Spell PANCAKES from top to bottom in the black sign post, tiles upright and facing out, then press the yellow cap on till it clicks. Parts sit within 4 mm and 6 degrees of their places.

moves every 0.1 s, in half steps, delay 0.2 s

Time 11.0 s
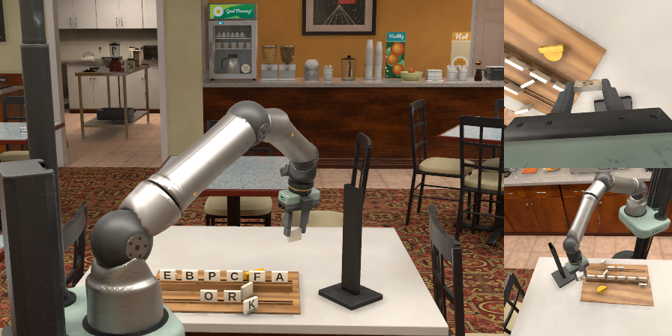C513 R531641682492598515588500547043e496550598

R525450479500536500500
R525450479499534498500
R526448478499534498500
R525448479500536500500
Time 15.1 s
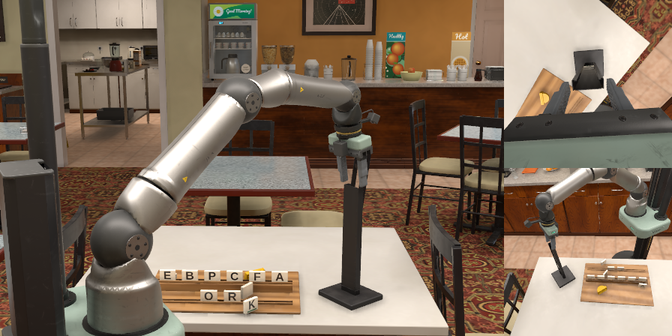C513 R566602659514598511560500420058e492539591

hold
hold
R491496501500500500486
R478492501500500500469
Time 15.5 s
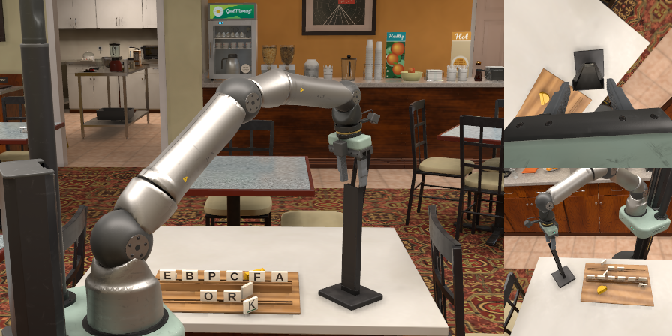C513 R566602659514598511560500420058e492539591

R452488505500504500500
R430490506498508501500
R413506506498510501500
R407526508500514500500
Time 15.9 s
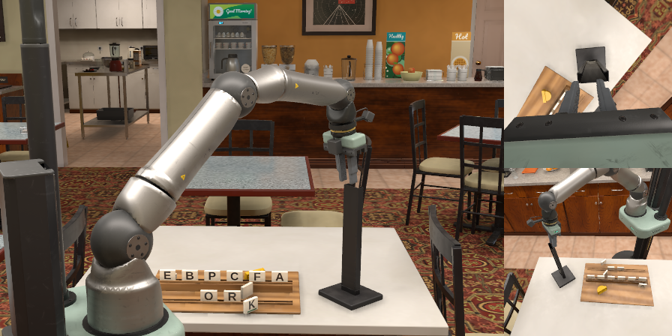C513 R556600660514599510558500418027e485533590

R406538509500516500500
R403544508500514500500
R405548507500514500500
R406548506498516501500
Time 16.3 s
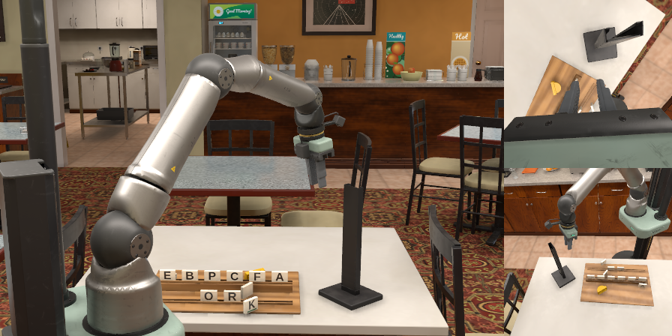C513 R538606662515598509550500413027e473525588

R406548509498516501500
R406546509500516500500
R405546507500516500500
R406548509500514500500
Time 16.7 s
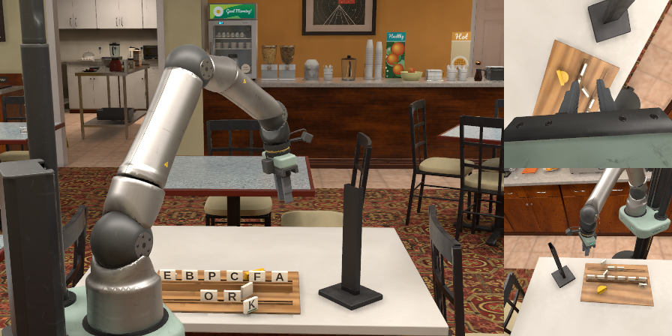C513 R517617664516599506539500408027e463522590

R406548509500514500500
R406546506500516500500
R406548506500516500500
R406548509498514501500
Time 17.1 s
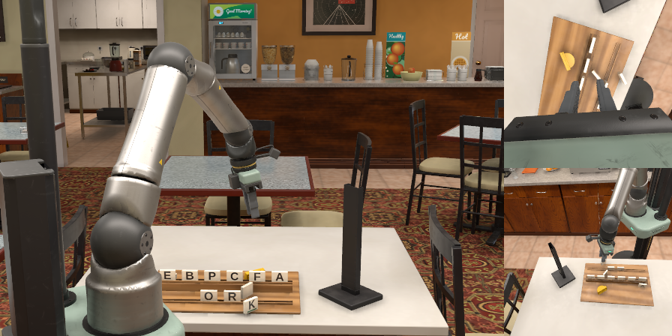C513 R493629666517598504526500403027e454521594

R406548509499514503500
R405548507501516502500
R405548507500516500500
R406548509500516500500
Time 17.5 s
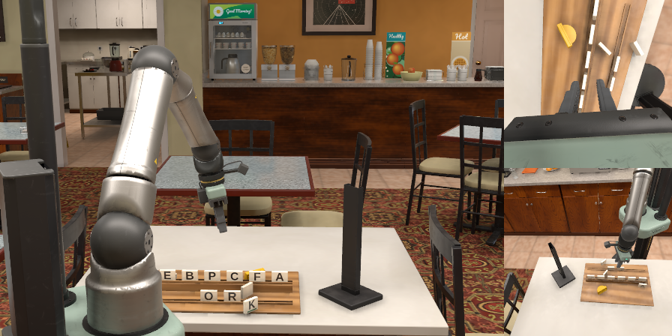C513 R474639668517599502516500401027e445524599

R405548507500514500500
R407548508500514500500
R418550506500514500500
R436550505500514500500
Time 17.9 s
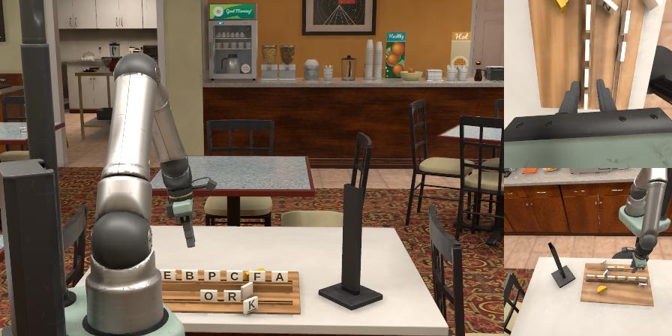C513 R453649669517598500504499400027e433529606

R463540503501510502500
R485528502501504502500
R496514500500502500500
R497504499
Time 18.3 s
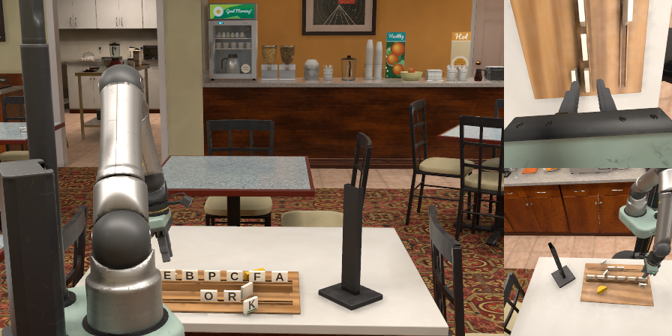C513 R441659671517599499495500400027e427535611

hold
hold
R503508501
R504520502
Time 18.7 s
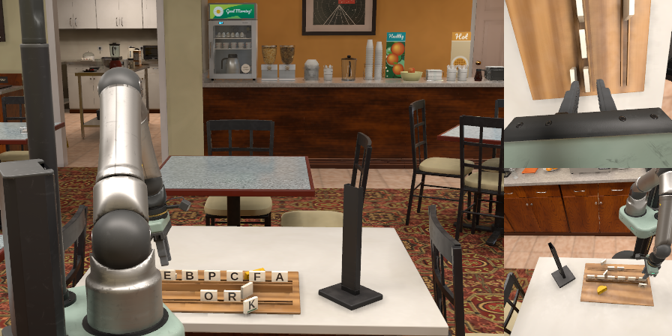C513 R441660670517598498494499400027e427535611

R504530502
R502534503
R501528502
R500520500
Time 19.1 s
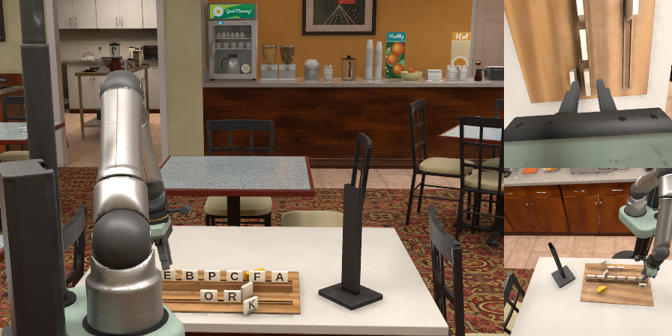C513 R441665671517598498494499400027e427539614

R500510500503498501500
hold
R500500500500500500500
R500500500500500500473
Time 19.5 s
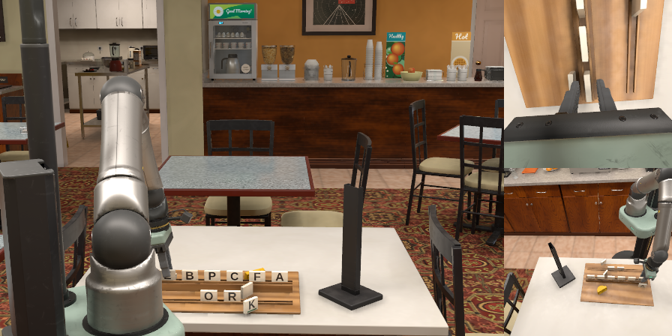C513 R441669671517599499495500400027e427540615

R500500500500500500500
hold
hold
hold
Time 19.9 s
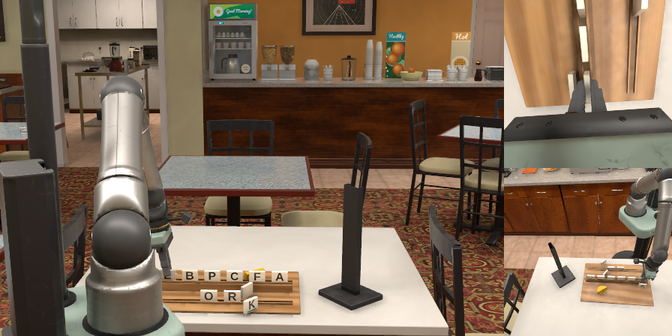C513 R441669671517599499495500400008e427540615

hold
R500490500
R500478500
R502458499
R507444500500498500500
R521444500500490500500
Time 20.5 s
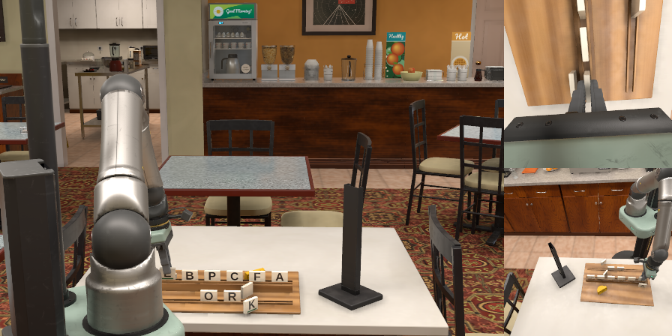C513 R441666671517599499495500400008e427537613

R537448497500480500500
R554454497500472500500
R564458495498466501500
R570462497497464499500
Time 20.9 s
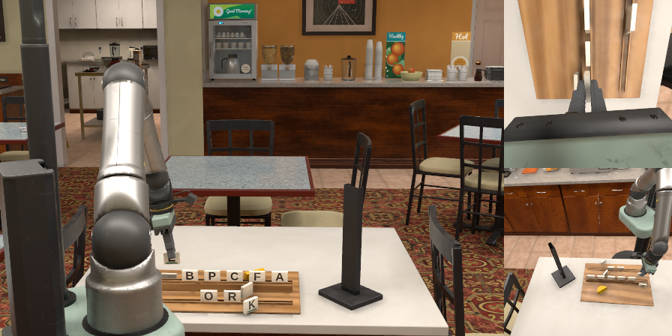C513 R448653671517599502506501400008e433530606

R570462497500464500500
R570462494500464500500
R570462494500464500500
R569462495500464500500
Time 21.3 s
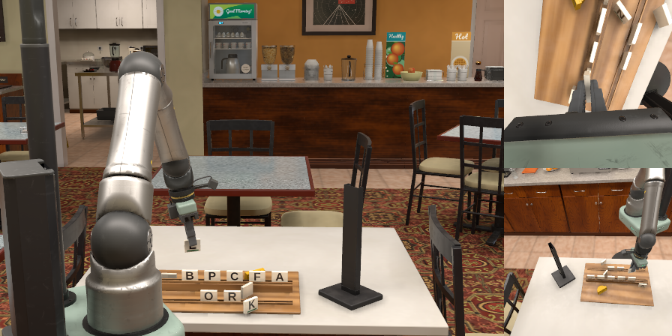C513 R463645669516599506533500406008e444525600

R570460497500464500500
R570460497500464500500
R569462495500464500500
R569462495500462500500
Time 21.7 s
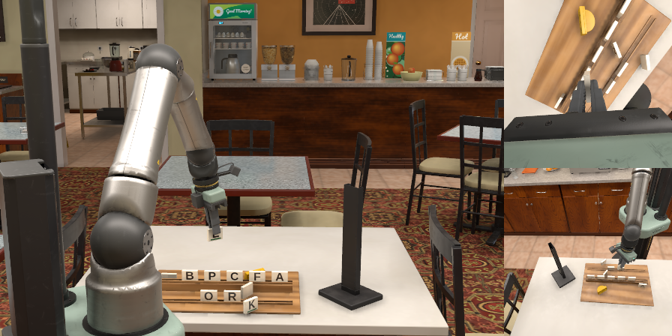C513 R479636668514599510558500419008e455521593

R569462495500462500500
R570462497500464500500
R569462495500464500500
R569462495500464500500
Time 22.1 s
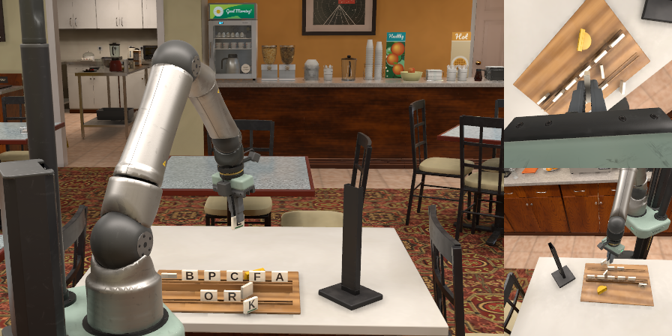C513 R494627667510599513579500439008e464520587

R569462495500464500500
R569462495500464500500
R569462495500462500500
R569462495500462500500
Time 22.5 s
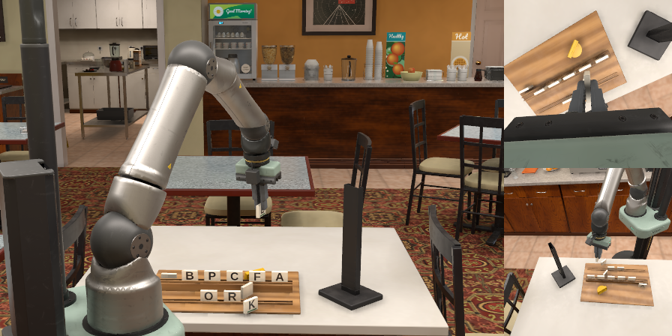C513 R509618666506599516593500463008e473521582

R568462493500464500500
R568462493500464500500
R569462495502464499500
R569462495502464499500
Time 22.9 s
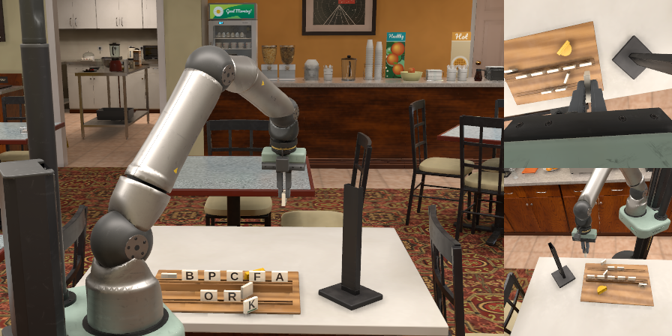C513 R525610664501599517600500491008e482524580

R569462492500464500500
R568462493500464500500
R569464495500464500500
R569468495500462500500
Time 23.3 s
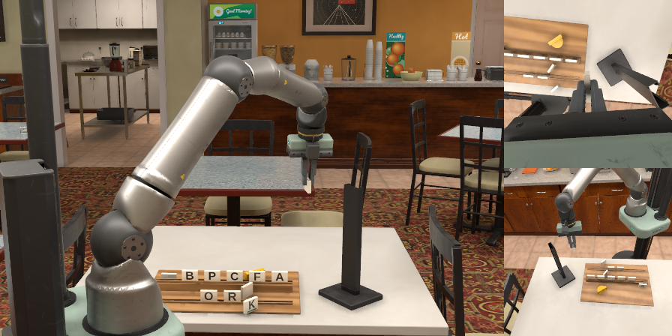C513 R542600662496599517597500523008e491531580

R570476494499464498500
R572488493499466498500
R567496496500468500500
R551504496500476500500
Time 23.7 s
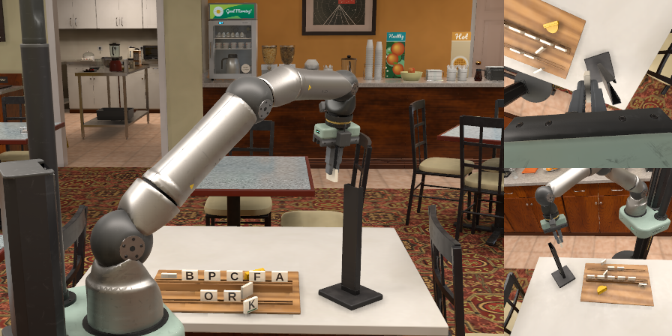C513 R558594660492599514587500549008e502545586

R530506496500486500500
R513502499500494500500
hold
hold
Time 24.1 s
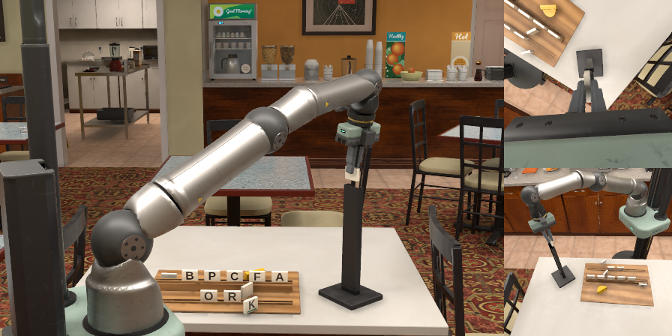C513 R565595660489599514580500560008e507559593

hold
hold
R500504500
R500508500
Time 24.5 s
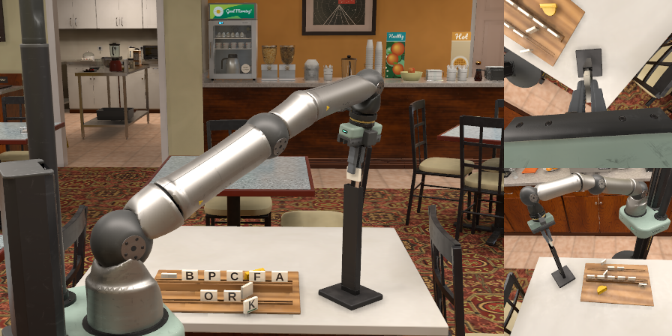C513 R566595660489599513580500560008e507559593

R500516500
R500522500
R502522499
R500520500
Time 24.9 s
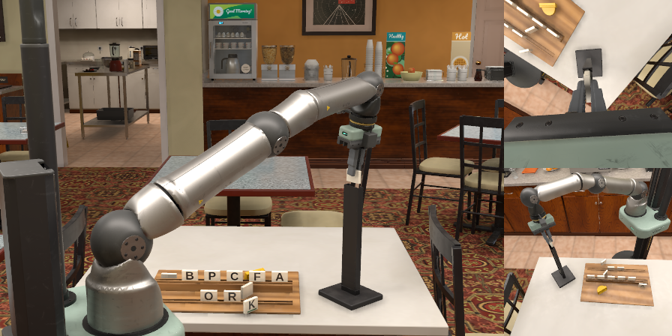C513 R566598660489599513580500560008e507557591

R500514500
R500508500
hold
R500502500
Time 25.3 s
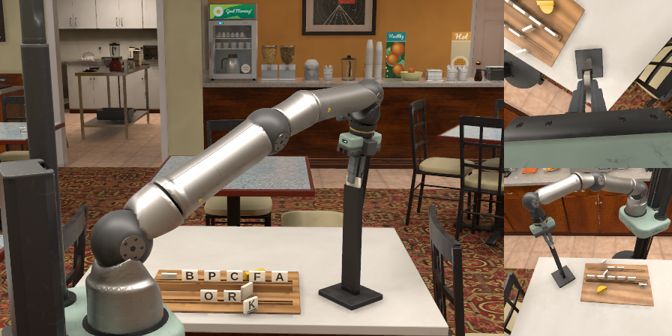C513 R566601660489599513580500560008e507556590

hold
hold
R500500500499502498519
hold
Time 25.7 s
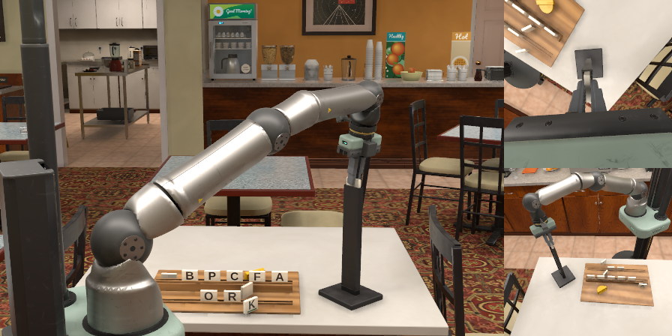C513 R566602660489599513580500560008e507556590

R500498500500500500500
R500500500
hold
hold
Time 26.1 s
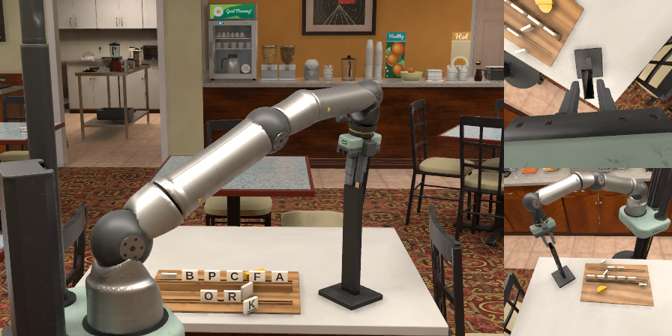C513 R566602660490599513580500559027e507555590

hold
hold
hold
R492496498
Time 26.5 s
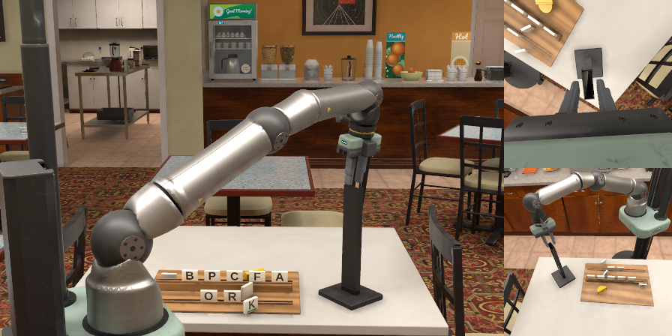C513 R566602660490599513580500559027e507555590

R480492493500502500500
R460488484500510500500
R443490478500518500500
R435508475500526500500
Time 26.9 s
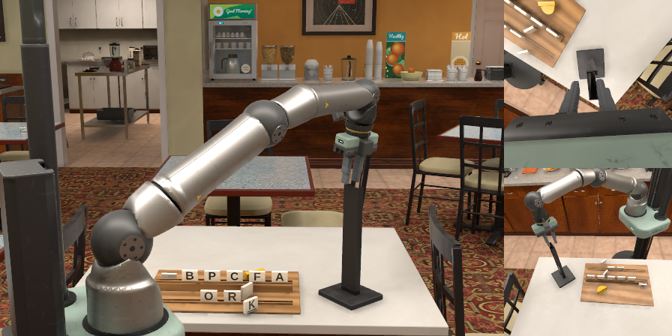C513 R561600658490599514582500557027e504547585

R436532477500534500500
R440550477500538500500
R442560476501538502500
R441564479501536502500
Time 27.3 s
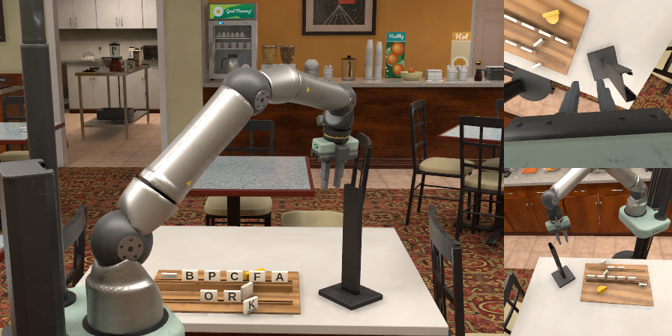C513 R547606653495599516594500535027e494530575

R444564479500536500500
R442564480500536500500
R443564478500538500500
R443564478500538500500
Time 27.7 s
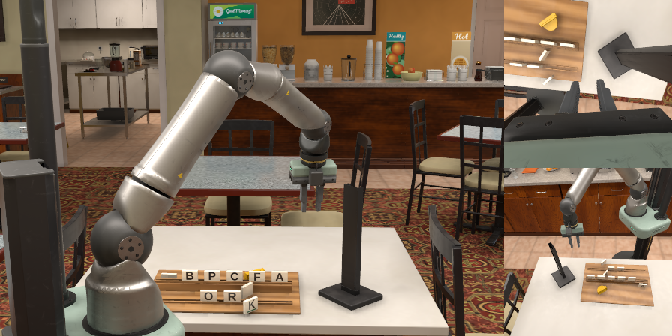C513 R534621648499598517600500507027e486524573

R443564478500536500500
R443564478498536501500
R444564479498538501500
R444564479500538500500
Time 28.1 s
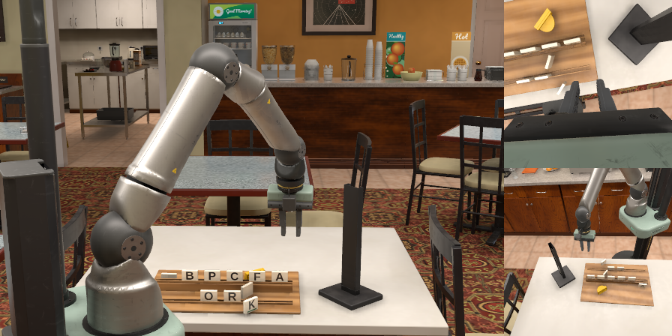C513 R521636643504599517597500478027e480521575

R443564478500536500500
R443564478500538500500
R443564478500538500500
R448564479500536500500
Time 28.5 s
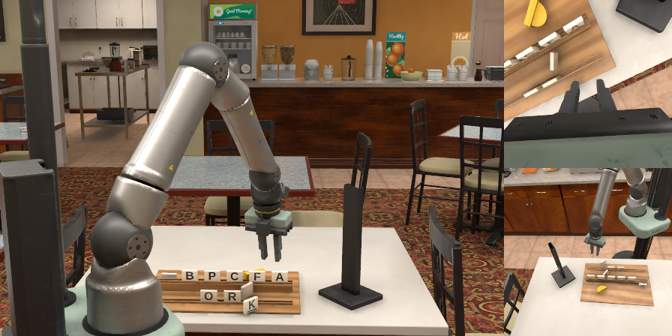C513 R509650639509598515587500450027e474521582

R458564483500534500500
R472554488500528500500
R487538494500518500500
R496520498500510500500
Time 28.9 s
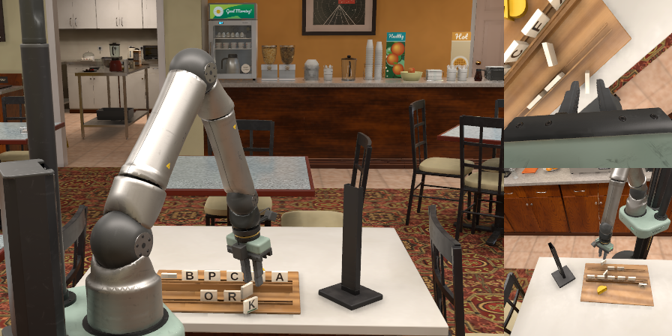C513 R499664635512598513571500430027e468526593

hold
hold
hold
R499508498500498500500
R499518498
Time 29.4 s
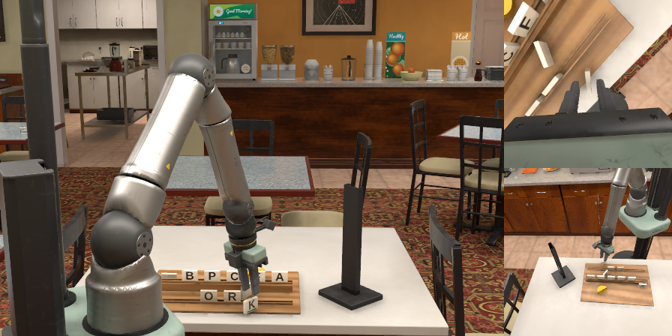C513 R499666635513598512568500427027e468527596

R499528498498498501500
R498534501
R500528500
R500518500
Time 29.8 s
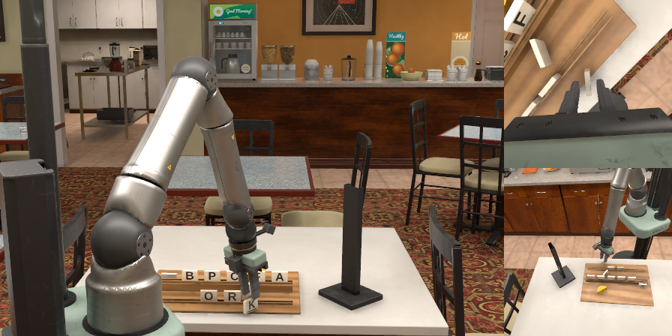C513 R499671634512599512569500428027e470531599

R499510498
hold
hold
R500498500500500500473
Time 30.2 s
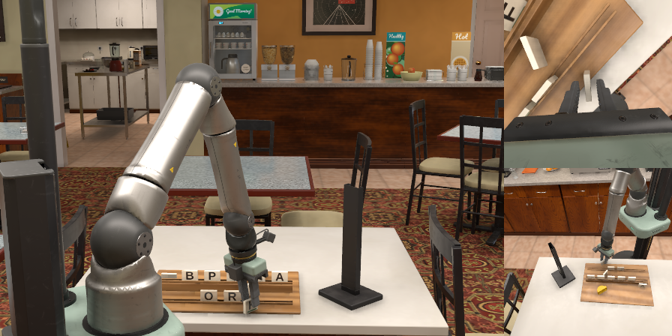C513 R498675634512599511569500428027e471533601

hold
R500500500
hold
hold
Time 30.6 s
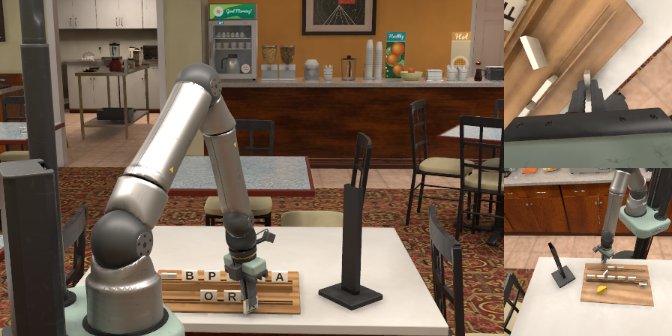C513 R498675634512599511569500428008e471533601

hold
R500490500
R500478500500498500500
R505458501500496500500
R515442505500490500500
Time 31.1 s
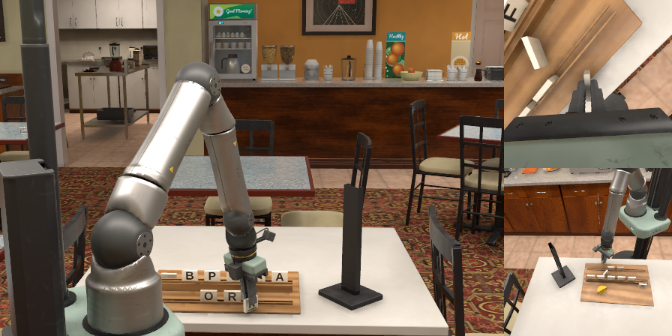C513 R498672634512599512569500428008e470531599

R529432511500480500500
R542430517500472500500
R551430521500468500500
R555430523500466500500
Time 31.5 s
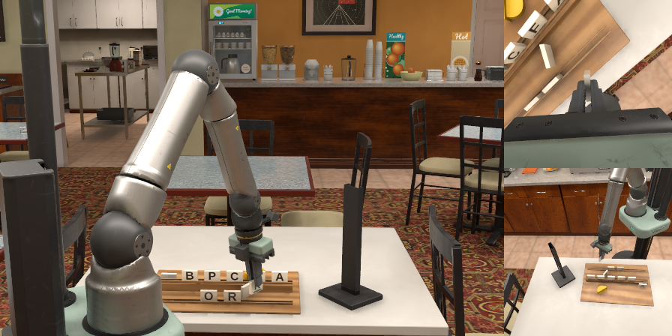C513 R504658637511599513579500439008e472524588

R557428522500464500500
R556428521500462500500
R554430522501464502500
R555430523501464502500
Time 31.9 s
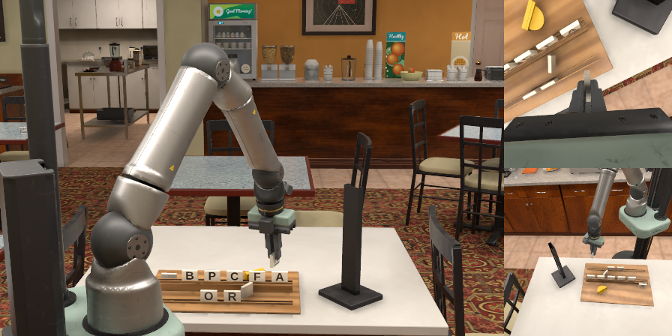C513 R517642641507599515593500463008e478521578

R557430522500464500500
R556428521500464500500
R554428522500464500500
R554430522502464499500
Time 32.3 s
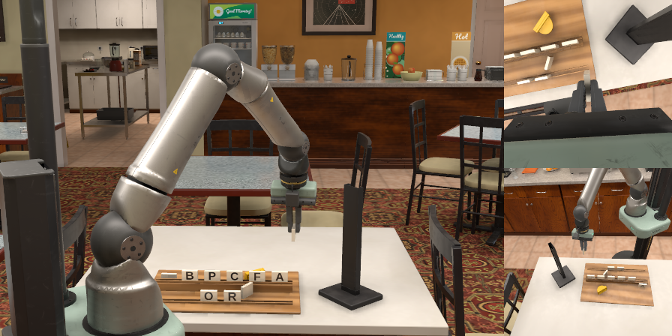C513 R529625646501599517600500490008e483522573

R556430521502464499500
R556430521500464500500
R556430521500464500500
R556432521500464500500
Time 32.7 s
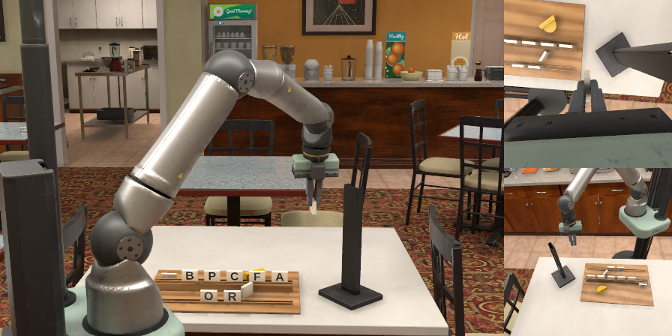C513 R542609651497598517598500519008e490526572

R557438522500464500500
R561452525500466500500
R562474527500468500500
R561492525501472497500
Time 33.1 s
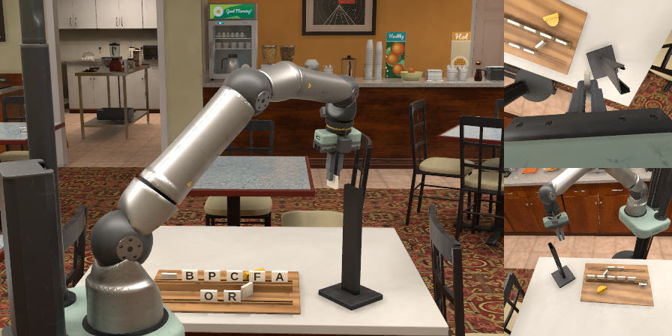C513 R557595656491598515588500548008e500537579

R546502520501480497500
R528504512500488500500
R513504506500494500500
hold
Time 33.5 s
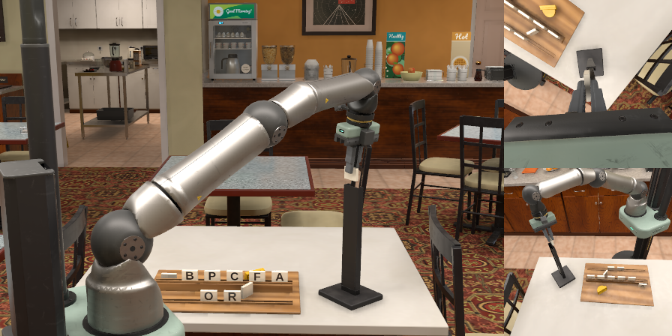C513 R565594659490598514581500559008e506555590

hold
hold
R500506500
R500510500
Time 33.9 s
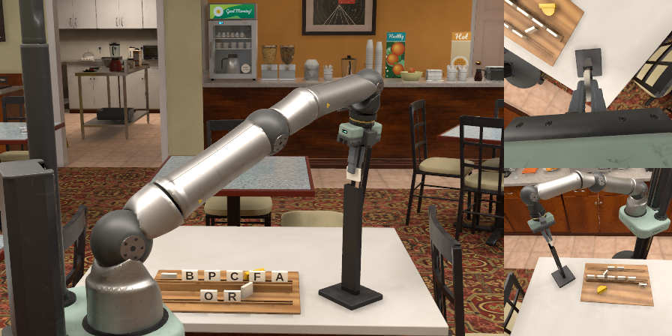C513 R566595659490599514580500560008e507556591

R501516502498502501500
R501522502
R501524502
R500520500
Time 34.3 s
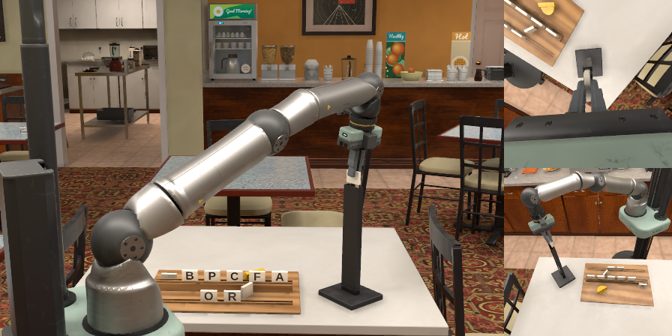C513 R566598660490599513581501559008e507557591

R500514500
R500508500
R500504500
hold
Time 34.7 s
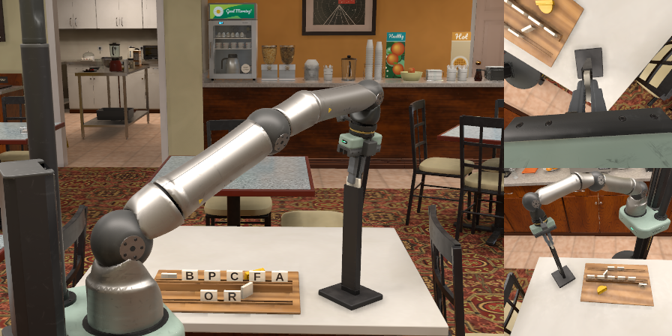C513 R566602659490599513581501559008e507556589

hold
R500500500500500500519
hold
hold
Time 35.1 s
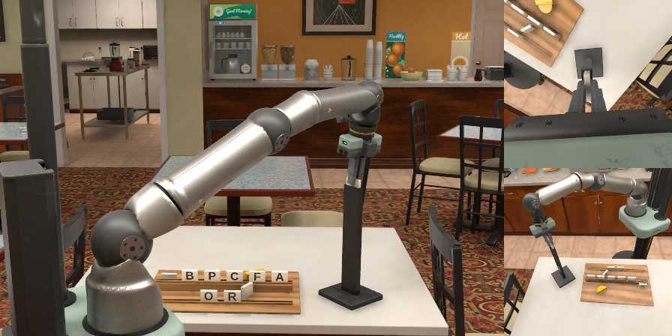C513 R566602660490599513581500559027e507556589

hold
hold
hold
R491496501
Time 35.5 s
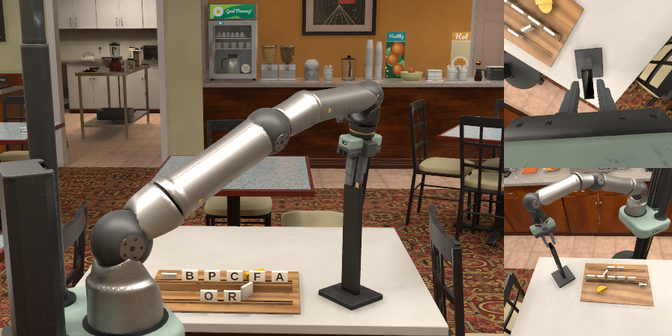C513 R566602660490599513581501559027e507556589

R480490502500502500500
R466486506502508499500
R458486508502516499500
R456490507502526499500
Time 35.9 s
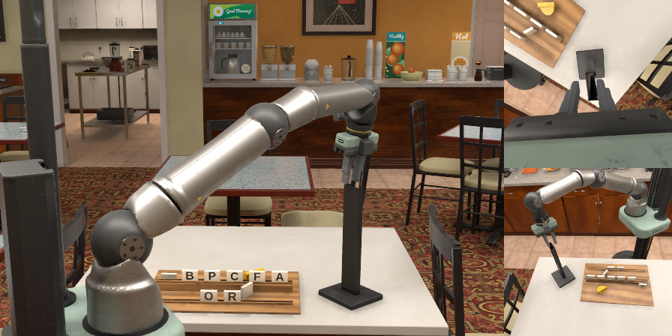C513 R562600660491599514582500557027e505550587

R460500507503534498500
R466514506503536498500
R471526505502536499500
R476534507502536499500
